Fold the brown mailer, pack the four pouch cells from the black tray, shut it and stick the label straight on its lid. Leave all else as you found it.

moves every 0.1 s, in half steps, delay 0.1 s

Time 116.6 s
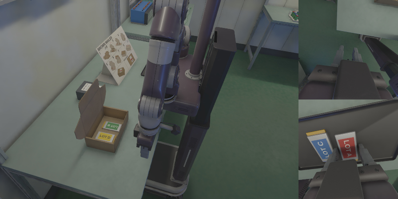C543 R537722608500600500527501596065e540600582 L507656349500600499528501596030e516541386

hold
hold
R500498500500500500497
hold
R500498500500500500497
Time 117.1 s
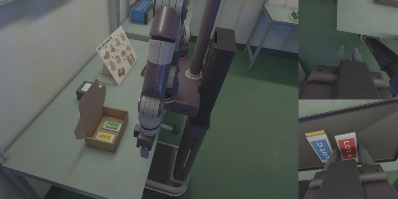C543 R537722608500600500527500596062e540601582 L507656349500600499528501596030e516541386

hold
R499498497500500500497
hold
R500498500500500500497
R500498500
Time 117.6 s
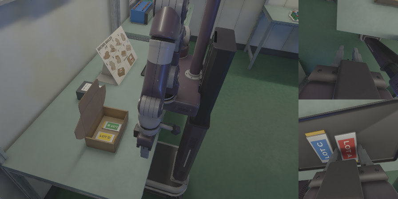C543 R537722608500600500527500596056e540601582 L507656349500600499528501596030e516541386

hold
hold
R499474495
R496432488
R483422462
R466450418
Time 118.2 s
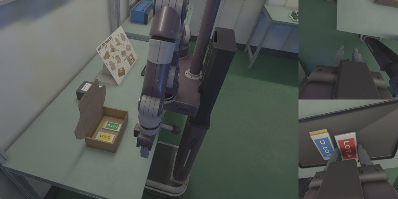C543 R537719608500600500527500596056e540595580 L507656349500600499528501596030e516541386

R453478389
R451488381
R451490384
R454490390498498499500
R454490395
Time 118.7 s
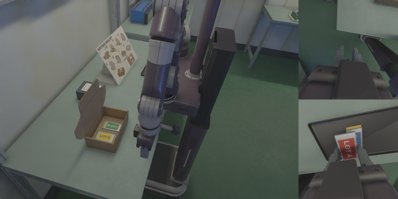C543 R527709584500600500527500596056e528583574 L507656349500600499528501596030e516541386

R453490389
R451490384
R451490381499498502500
R452492382
R452492382e406502396 Le500498500
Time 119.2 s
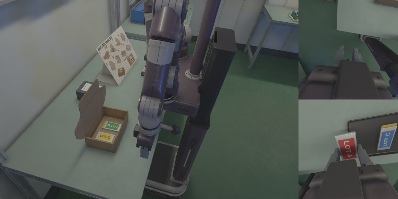C543 R515707555501600501526499597056e506581561 L507656349500600499528501596030e516541386

R451490384
R451490381
R451490381
R452490382497498501500
R451490384
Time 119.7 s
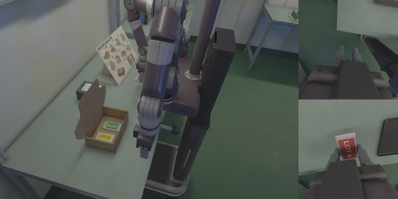C543 R500705521500600501525499597056e483580527 L507656349500600499528501596030e516541386

R450492383
R450492383
R450490383
R451488384497498501500
R457484382
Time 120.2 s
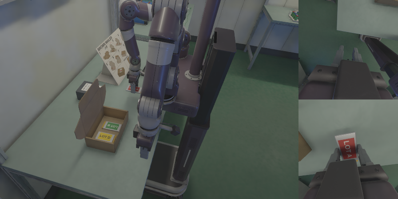C543 R487702490500600501525499597056e481576488 L507656349500600499528501596030e516541386

R465480380
R470476381
R470476381499498502500
R465480380
R458486381
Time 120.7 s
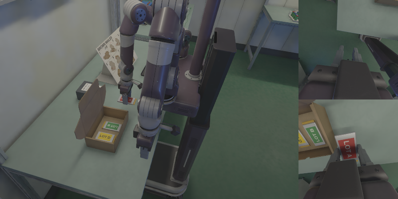C543 R479698462500600501524499597056e491573467 L507656349500600499528501596030e516541386

R452488379
R449490380
R447494383497498501500
R439498388
R430508396
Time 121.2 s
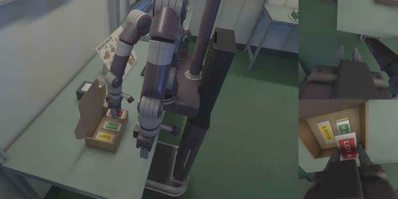C543 R466695428500600501523499597056e495580453 L507656349500600499528501596030e516541386

R433514415
R459510452
R484502483
R498498499
hold
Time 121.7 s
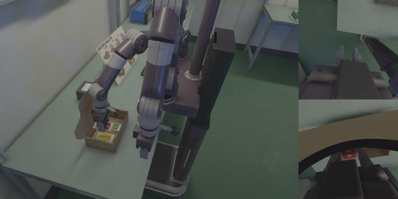C543 R453697410500600501522499598056e492596448 L506656349500600499528501596030e516540387

hold
hold
hold
R501498503
hold
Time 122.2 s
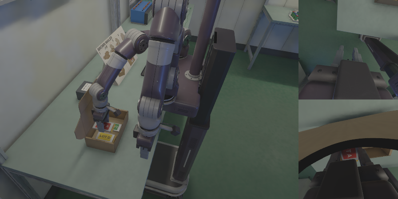C543 R453697410500600500522500598056e492596448 L507656349500600499528501596030e516541386

R501498503
hold
hold
R502504504
R504512505
R504534505
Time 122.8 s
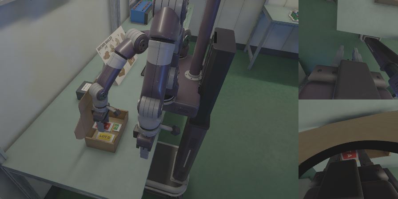C543 R453698410500600500522500598056e492597448 L507656349500600499528501596030e516541387

R502558501
R502576501
R502578501
R502564504
R501544503499500502512
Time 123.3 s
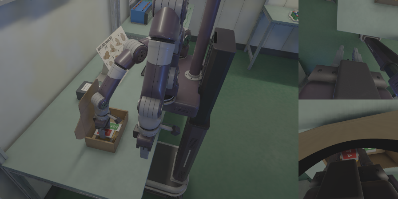C543 R454713411500600501522499597056e491610447 L507656349500600499528501596030e516541387

R502522501
hold
hold
hold
hold
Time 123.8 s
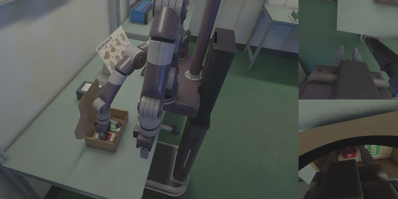C543 R454719411500600500522500598068e491616447 L507656349500600499528501596030e516541387

hold
R501498503
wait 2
R501444503
R502394504500500500504
R507380519
R519402542501500498503
R531436575
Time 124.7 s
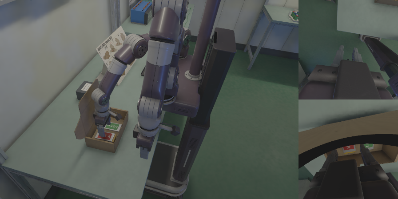C543 R454706411499600500522500598072e492599448 L507656349500600499528501596030e516541386

R543466603
R550490622
R552500623501502498500
R552504623
R552506623
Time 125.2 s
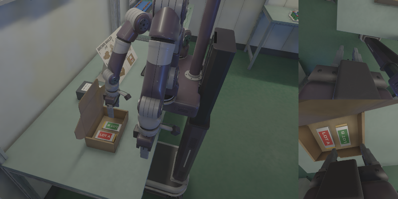C543 R463695435499600499522501597075e492577459 L507656349500600499528501596030e516541386

R550512622
R550518622
R551522620e469500558
R551520620e469508566 Le498500499
R551514620500502500500e476508581
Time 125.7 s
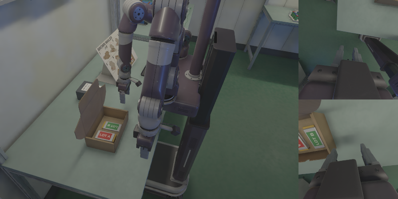C543 R477699469500600500523500597075e488573474 L507656349500600499528501596030e516540386

R553510621
R552504623
R550504622
R550504622503502499500
R551506620
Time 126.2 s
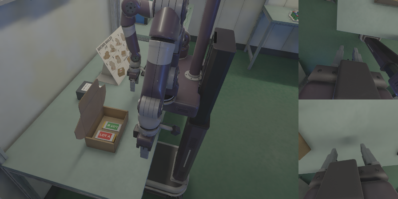C543 R489701501500600498524502597075e482575502 L507656349500600499528501596030e516541387

R553506621
R553506621
R550506622
R549506619503502499500
R549504619
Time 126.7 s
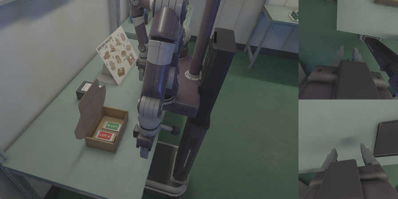C543 R502703532499600498524502597075e493577540 L507656349500600499528501596030e516541387

R549506619
R548506621
R548506618503502499500
R542504608
R536504595e548506548 Le499500502
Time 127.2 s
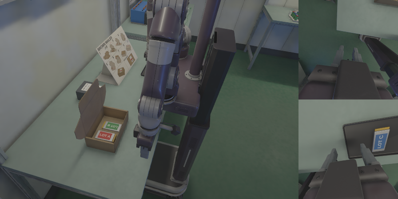C543 R514705561499600499525501597075e516578563 L507656349500600499528501596030e516541387

R534502594e542508547 Le500502500
R538502607
R538502607
R524502564
R511500521
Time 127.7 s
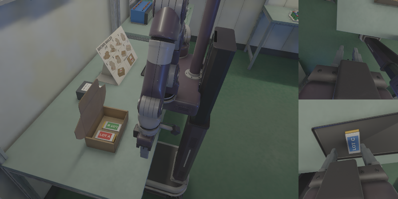C543 R525706589499600499526501597075e530581574 L507656349500600499528501596030e516541387

hold
hold
hold
hold
R501500498
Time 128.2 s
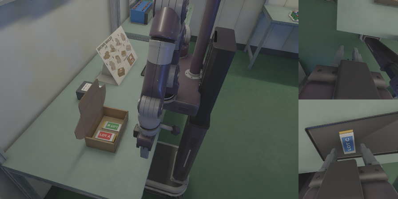C543 R526706592500600500526500597075e531582574 L507656349500600499528501596030e516541387

R499500497
hold
hold
hold
R505534496500500500497
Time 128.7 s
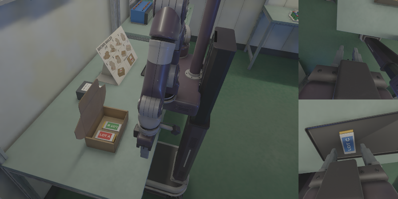C543 R526706592500600500526500597075e531582574 L507656349500600499528501596030e516541387

R510566492
R506566494500500500497
R501548498
R501534498
R502524497
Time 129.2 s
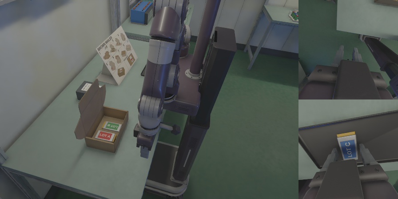C543 R527719591500600499526501597069e530593578 L507656349500600499528501596030e516541387

R501512498
hold
R500498500502500501497
hold
R500498500500500500500
